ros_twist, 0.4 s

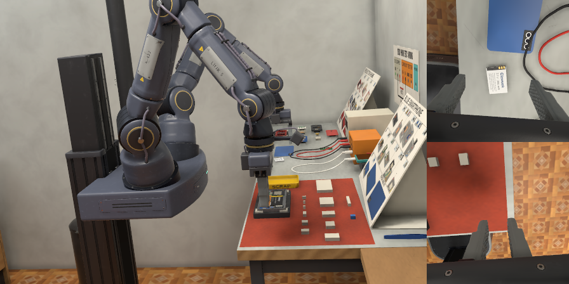R 389 -334 891, 0 0 -100, 0 -100 0, 24. L 390 434 849, 0 0 -100, 100 -1 0, 84. Base. Camera 486 -1441 1286, -18 96 -22, 98 16 -10

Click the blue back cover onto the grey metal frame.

right_twist: {linear: {x: 0.000, y: 0.001, z: 0.000}, angular: {x: 0.00, y: 0.00, z: 0.00}}
right_gripper: {position: 0.024}
left_twist: {linear: {x: 0.032, y: 0.255, z: -0.006}, angular: {x: 0.00, y: 0.00, z: 0.00}}
left_gripper: {position: 0.084}
cmd_vel: {linear: {x: 0.000, y: 0.000}, angular: {z: 0.000}}
